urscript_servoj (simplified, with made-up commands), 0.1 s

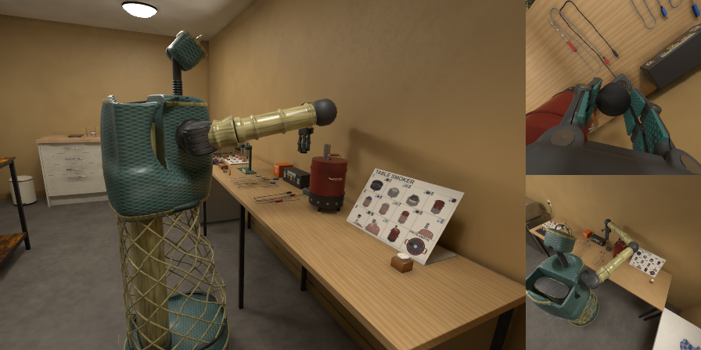R joints 106 30 82 91 -77 -89 -55, 795 -55 305, 0 0 -100, 91 41 0, 48. Torso joints 723. Base. Camera -346 -1285 545, 55 80 -24, 83 -56 3
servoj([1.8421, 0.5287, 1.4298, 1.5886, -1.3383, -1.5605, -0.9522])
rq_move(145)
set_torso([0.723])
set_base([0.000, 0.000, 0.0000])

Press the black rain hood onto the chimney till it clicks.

servoj([1.8823, 0.5894, 1.4376, 1.5906, -1.3120, -1.6093, -1.0051])
rq_move(167)
set_base([0.000, 0.000, -0.0001])
